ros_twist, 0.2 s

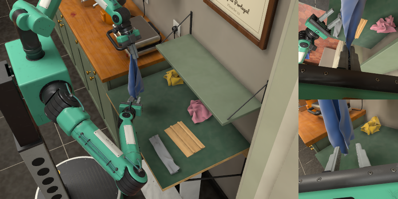R 451 -88 219, 59 77 -25, 79 -61 -2, 34. L 506 -9 429, 7 -46 -88, 99 17 -1, 2. Base. Camera 25 -1251 1504, 28 63 -72, 89 -45 -5

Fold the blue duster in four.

right_twist: {linear: {x: 0.053, y: 0.083, z: -0.024}, angular: {x: 0.00, y: 0.00, z: 0.00}}
right_gripper: {position: 0.034}
left_twist: {linear: {x: -0.001, y: 0.001, z: 0.001}, angular: {x: 0.00, y: 0.00, z: 0.00}}
left_gripper: {position: 0.000}
cmd_vel: {linear: {x: 0.000, y: 0.000}, angular: {z: 0.00}}
